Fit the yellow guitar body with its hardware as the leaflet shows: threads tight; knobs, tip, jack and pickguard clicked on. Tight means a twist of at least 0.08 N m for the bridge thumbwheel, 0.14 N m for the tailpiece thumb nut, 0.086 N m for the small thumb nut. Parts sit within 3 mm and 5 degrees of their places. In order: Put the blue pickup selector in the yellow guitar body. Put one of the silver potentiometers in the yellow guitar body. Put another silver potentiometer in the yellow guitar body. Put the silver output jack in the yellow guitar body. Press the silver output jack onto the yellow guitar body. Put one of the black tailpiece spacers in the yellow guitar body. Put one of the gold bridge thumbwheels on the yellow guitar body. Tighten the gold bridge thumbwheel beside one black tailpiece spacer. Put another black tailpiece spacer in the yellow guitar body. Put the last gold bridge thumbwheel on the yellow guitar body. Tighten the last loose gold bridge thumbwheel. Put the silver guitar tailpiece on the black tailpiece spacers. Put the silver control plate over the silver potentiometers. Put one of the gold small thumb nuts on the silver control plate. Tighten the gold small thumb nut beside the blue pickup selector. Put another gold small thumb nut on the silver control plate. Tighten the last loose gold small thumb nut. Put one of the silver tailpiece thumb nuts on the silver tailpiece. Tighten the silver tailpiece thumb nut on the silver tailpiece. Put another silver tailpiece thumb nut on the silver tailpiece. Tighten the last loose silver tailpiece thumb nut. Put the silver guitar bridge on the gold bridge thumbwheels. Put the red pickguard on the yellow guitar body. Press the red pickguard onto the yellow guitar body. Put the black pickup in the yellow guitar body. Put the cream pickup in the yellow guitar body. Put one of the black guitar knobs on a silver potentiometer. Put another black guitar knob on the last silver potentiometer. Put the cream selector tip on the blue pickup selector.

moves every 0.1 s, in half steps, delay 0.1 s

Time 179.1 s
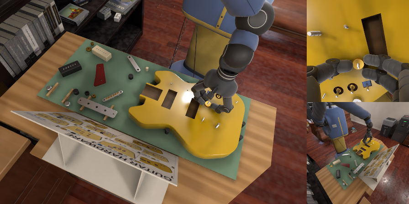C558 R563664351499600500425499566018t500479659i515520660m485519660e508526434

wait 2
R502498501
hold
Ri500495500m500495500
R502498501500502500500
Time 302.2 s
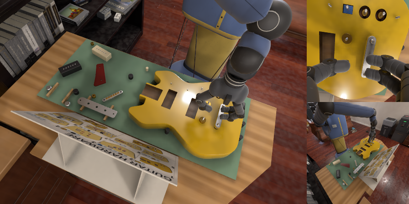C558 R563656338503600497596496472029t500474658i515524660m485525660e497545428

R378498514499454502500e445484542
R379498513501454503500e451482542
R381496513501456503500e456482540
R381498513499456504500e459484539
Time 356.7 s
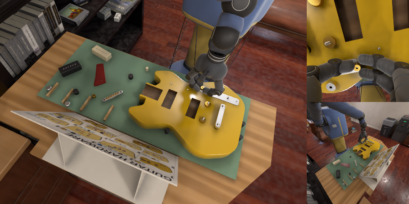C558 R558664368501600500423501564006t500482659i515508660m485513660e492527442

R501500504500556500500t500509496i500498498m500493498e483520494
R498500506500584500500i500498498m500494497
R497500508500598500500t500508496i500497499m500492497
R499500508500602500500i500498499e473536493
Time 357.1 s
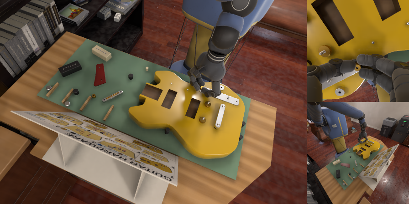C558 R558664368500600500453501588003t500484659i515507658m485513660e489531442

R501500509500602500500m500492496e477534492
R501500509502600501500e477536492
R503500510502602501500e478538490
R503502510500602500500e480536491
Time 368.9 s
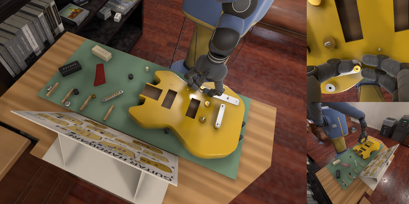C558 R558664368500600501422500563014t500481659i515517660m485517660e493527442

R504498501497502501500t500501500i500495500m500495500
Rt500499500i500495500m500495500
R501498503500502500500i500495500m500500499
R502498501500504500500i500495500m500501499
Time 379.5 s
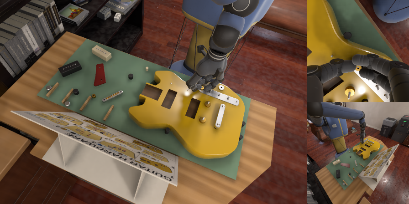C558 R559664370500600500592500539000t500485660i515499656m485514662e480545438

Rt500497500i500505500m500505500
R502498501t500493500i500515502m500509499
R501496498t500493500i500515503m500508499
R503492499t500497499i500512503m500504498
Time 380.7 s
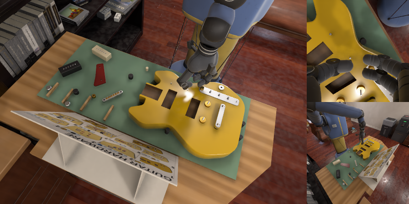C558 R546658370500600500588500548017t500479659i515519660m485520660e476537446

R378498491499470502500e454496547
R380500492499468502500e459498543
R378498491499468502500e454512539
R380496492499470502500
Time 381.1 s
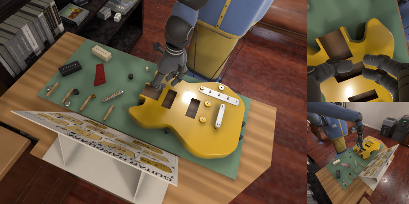C558 R520658368500600500575499566017t500479659i515519660m485519660e466536456

R379498494499470502500
R380498492499470502500
R382498492499470502500
R383498490499470502500e485500518
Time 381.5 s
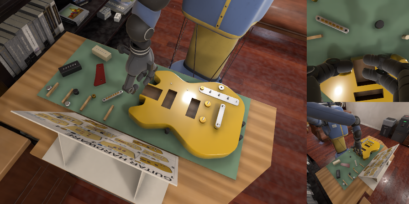C558 R494658366501600500558499581017t500479659i515519660m485519660e458538464

R380500492499470502500e489500513
R380504492499470502500e487512508
R392522494499470502500e478532501
R411546494499472502500e467560492
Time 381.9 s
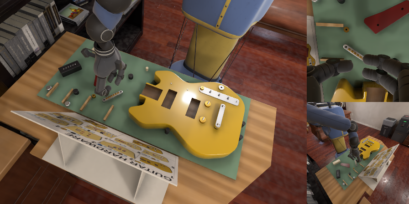C558 R468659364501600501539499592017t500479659i515519660m485519660e454538469

R444558497499478502500e465568490
R477554500499488502500
R500532500
R506510500
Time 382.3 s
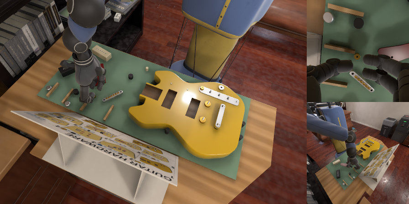C558 R454670363501600501523499597017t500479659i515519660m485519660e448548468

R504498499499500502500
R504498501
hold
R502504501
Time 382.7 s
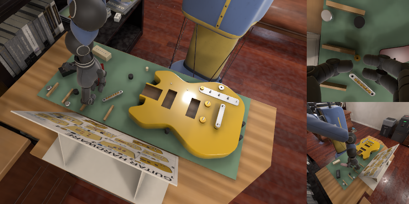C558 R455671363500600500523499597017t500479659i515519660m485519660e448549468

R503512499
R503518499499498502500
R503518499
R502512501
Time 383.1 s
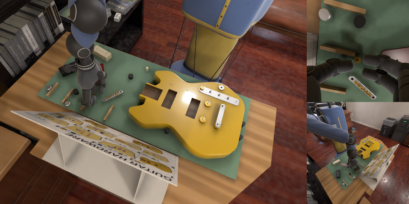C558 R455674363500600500523500597017t500479659i515519660m485519660e448551467

hold
hold
hold
hold
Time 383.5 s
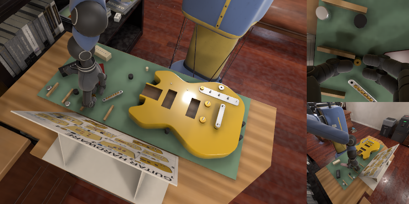C558 R454676363500600500522500597017t500479659i515519660m485519660e448552467

hold
R503496499
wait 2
R502496501t500501500m500499500
Rt500505500i500495500m500495500
hold
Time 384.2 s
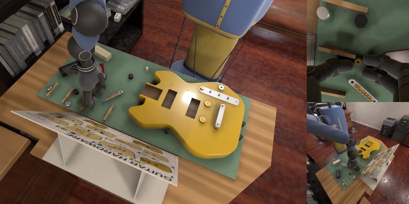C558 R454676363500600500522500597016t500480659i515518660m485519660e448552466

R504496501t500504500i500495500m500495500
Rt500504500i500495500m500495500
Rt500499500i500500501m500495500
Rm500495500
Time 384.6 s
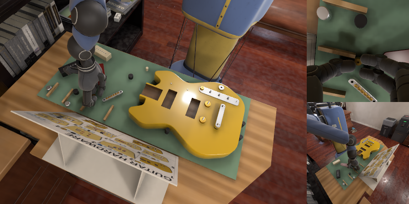C558 R454676363500600500522500597006t500484659i515514661m485512660e448552467

Rt500500499i500499499m500498500
Rt500503498i500497498m500500499
Rt500505498i500496498m500499499
Rt500505498i500495498m500498498
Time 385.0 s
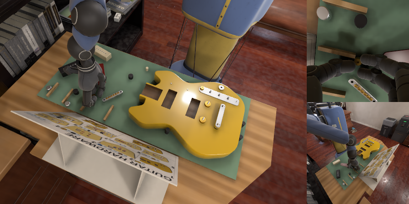C558 R454676363500600500522500597005t500484658i515514660m485510660e448552467

R504494501t500505498
R504490501
R502484501t500504498
R502480501t500502499i500495498m500501501
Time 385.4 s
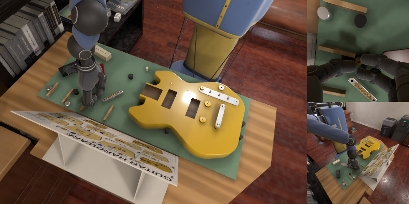C558 R455675363500600500522500597003t500485659i515514661m485508658e448551467

R502474501
R502474501
R504482501
R504492501
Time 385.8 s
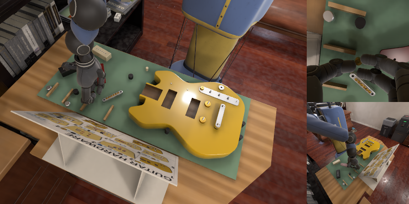C558 R454671363500600500522500597004t500485659i515514661m485509659e448549468

hold
hold
R504470501
R511442500500498500500
R539424499500494500500
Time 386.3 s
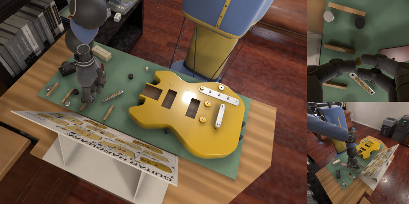C558 R454669363500600500522500597004t500485659i515514661m485509659e449548468

R569426497502488501500e532456492
R599448495502486501500e536464481
R619474493502484501500e536478470
R625494493502484501500e533490465
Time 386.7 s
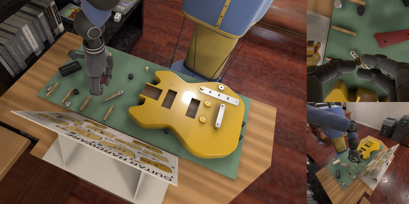C558 R467655362500600500515500599004t500485659i515514661m485509659e454539468

R626498491502484501500t500503498i500495497e537494462
R627498494502484501500t500503499e538496458
R627496494500484500500t500502499e540496459
R627496494501486498500e542496458
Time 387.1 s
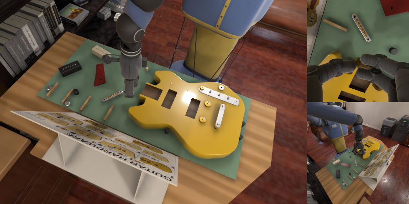C558 R493654361498600501504499600004t500485659i515514661m485509659e462536461

R629498495501486498500t500503499
R625498495502484501500t500503498
R625498493502484501500t500504498m500499499
R627498494503484499500
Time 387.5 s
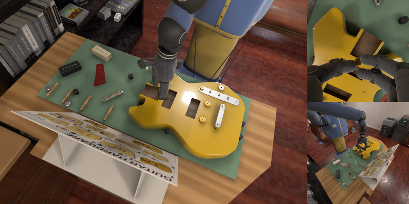C558 R519654359498600501493499600004t500485659i515514661m485509659e473534452

R627498494501484498500e562498452
R625498493501484498500i500494497e567496454
R627496494500484500500t500503498
R625498493500486500500i500495497
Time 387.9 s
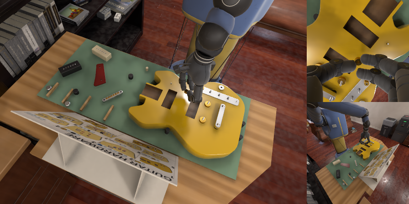C558 R545654358497600502481497598003t500485659i515514661m485508658e487532441

R625498493500486500500t500502499i500495498m500501501
R627498494503484499500
R625498495503484499500
R616504494500486500500e581506463
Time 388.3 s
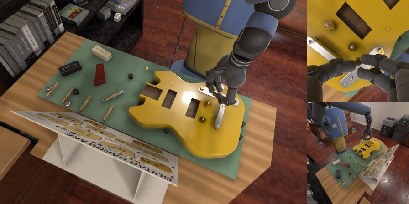C558 R572654356497600503470496595004t500485659i515514661m485508659e504533432

R603514496500488500500e576510465
R569522497500490500500t500503498i500495497
R534526499
R511518500499498497500
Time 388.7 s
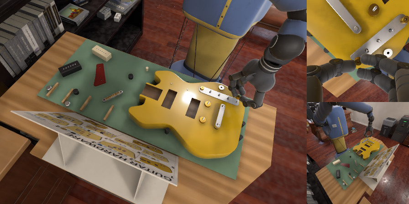C558 R592657355496600503462495592004t500485659i515514661m485509659e520534425

hold
Rt500502499
hold
hold
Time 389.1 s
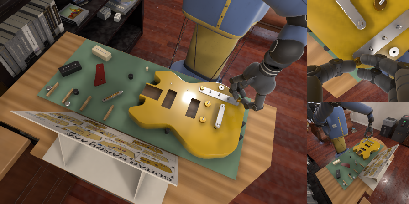C558 R594659355497600503461496592004t500485659i515514661m485509659e520536423

hold
hold
R499500504
hold
hold
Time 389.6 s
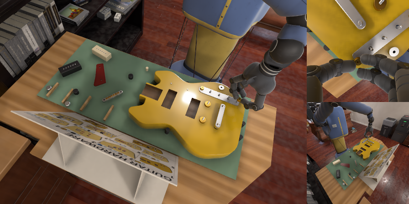C558 R594660355497600503461496592004t500485659i515514661m485509659e520536423

hold
R502500501
R503504503
R503508503
R503506503
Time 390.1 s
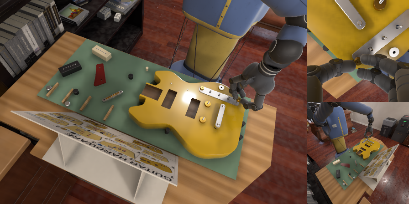C558 R594660355497600503461496592004t500485659i515514661m485509659e519536423

R501502503
R501500503
R501502503
R501504503
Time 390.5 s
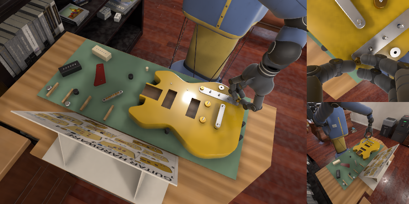C558 R594661356497600503461496592004t500485659i515514661m485509659e519537423

R500506500
R500506500
R502506501
R501504503
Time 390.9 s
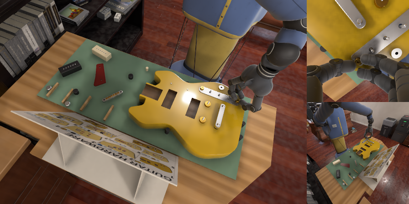C558 R594663356497600503461496592004t500485659i515514661m485509659e519538422

R502498501t500503499m500499500
hold
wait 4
R502498501498518499500t500502499i500495498m500501500
R504498501496542499500
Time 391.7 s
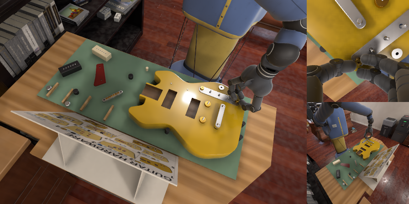C558 R594663356497600503461496592003t500485659i515514661m485508659e519538422

R503498499496570499500
R503498497496590499500t500504498i500494498m500499500
R503498497496600499500i500494497m500499499e472542488
R503500497496602499500t500505497i500493497m500498499
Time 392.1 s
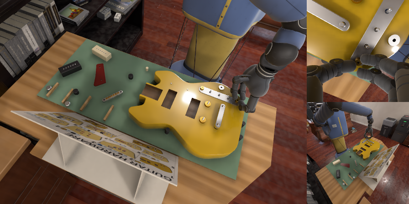C558 R594663355498600501505499600003t500485659i515514661m485508659e514544421

R501500496496602499500i500493496
R501500496498602499500t500506497
R499500496500602500500e487538489
R499500496500600500500
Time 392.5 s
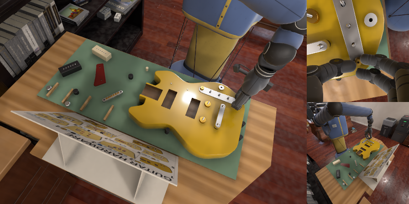C558 R593663354500600500572500570002t500485659i515514661m485507658e509553418

R499500497500602500500
R497500497498602499500
R499500497500580500500e492524493
R501500498500540500500
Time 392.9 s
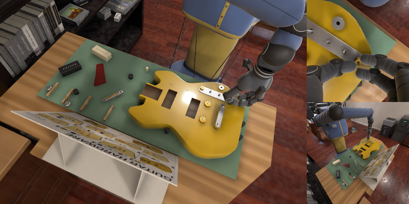C558 R592663354500600500600500503002t500485659i515514661m485507658e506560417

hold
hold
R502498501500500500500
hold
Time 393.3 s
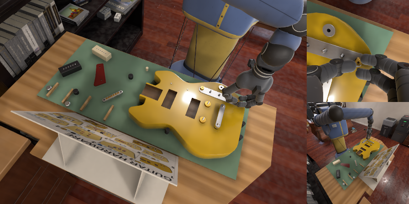C558 R592663354500600500599500485002t500485659i515514661m485507658e505561417

hold
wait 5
Rt500505497i500493497
R503498499500498500500t500502499i500497499e504492501
R503498499499490502500t500499500i500501500e513472505
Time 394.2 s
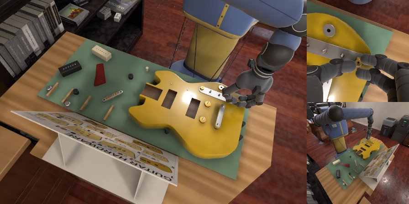C558 R592663354500600500599500485002t500485659i515514661m485507658e505561417

R505498498499466502500t500498500i500502500m500502500e520456509
R507498498499438502500t500497500i500503500m500504500
R508496501500424500500t500496500i500504500m500505500
R508496503500414500500t500496500m500508501e514470509
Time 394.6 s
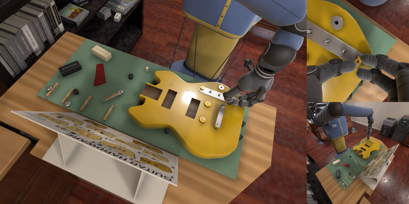C558 R593663353499600500599501517007t500483659i515516661m485509658e509553418

R506496502500404500500t500498499i500501499e518466510
R505496504500398500500m500505501
R506498506500396500500m500503501
R504500508500398500500t500501500
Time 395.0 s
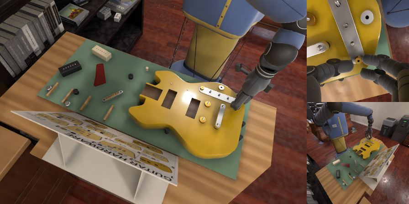C558 R594663354499600500564501577014t500480658i515518660m485516659e513546420

R504500508502408501500
R502498507502412501500
R502500507500408500500
R499500508500400500500
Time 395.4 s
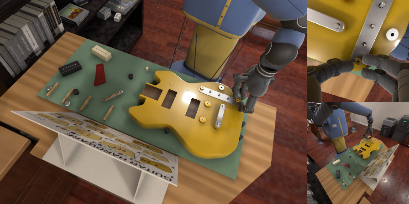C558 R594663355499600500501500600014t500481659i515518660m485517660e516539422

R500498506500422500500
R501496504500464500500
R499498502501492498500
hold
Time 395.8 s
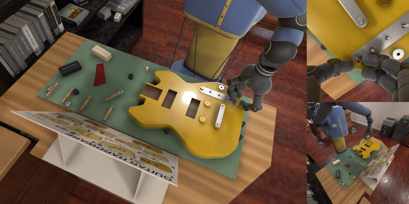C558 R594663356499600500458500591014t500481659i515518660m485517660e519534425

hold
hold
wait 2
R504498501
hold
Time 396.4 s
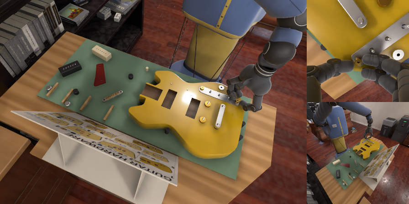C558 R594663356500600500458500591014t500481659i515518660m485517660e518534425

hold
Rt500501500i500499500
R501498503t500505500i500495500m500495500
R501498503499502502500
R501498504t500504500i500495500m500495500
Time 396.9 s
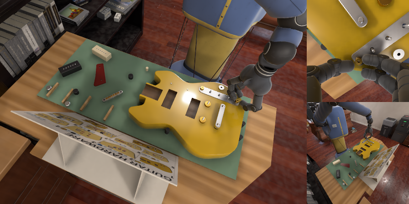C558 R594663356500600500458500591011t500483659i515516660m485516660e518534425

R501498504500502500500t500499500i500501500m500495500
Rm500495500
R501500503500504500500m500495500
R501498503500514500500t500502499i500497499m500500499
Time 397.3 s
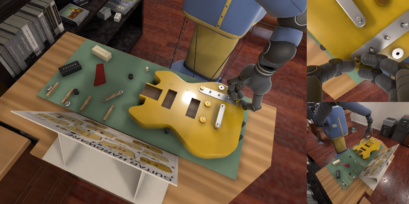C558 R594663356500600500459500591006t500484659i515515660m485510660e518534425

R502498501500528500500t500504498i500495498m500500499
R503498499500558500500t500506497i500494498m500499498
R503498497498588499500t500508496i500494497m500497498
R499500496498602499500
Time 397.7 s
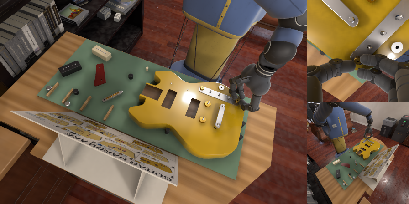C558 R594663356500600500482500598004t500484659i515513660m485508659e517537423

R499500496500606500500t500508496i500494497m500497499e483542483
R497500497500606500500
R496500499499606502500m500499500
R496500501500606500500i500493497
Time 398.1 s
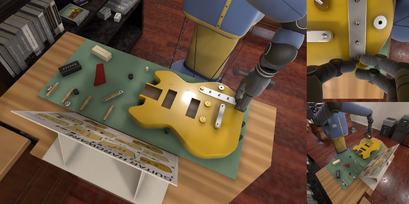C558 R594663354500600500554500584002t500485659i515514660m485505657e512546420

R496500501500604500500e483540488
R495500502500604500500
R495500502500602500500
R496500505498584499500
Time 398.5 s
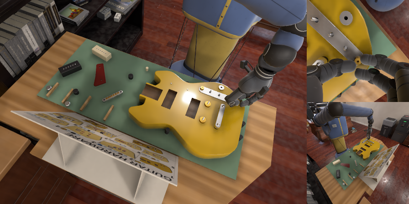C558 R593663353500600500597500523002t500485659i515514660m485505657e509554418

R500500506499544502500
R502500505
R505500504500500500500
hold
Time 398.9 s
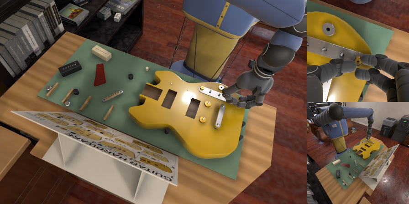C558 R592663353499600500599501485001t500486659i515514660m485505657e507558417

hold
R501498503500500500500
hold
hold
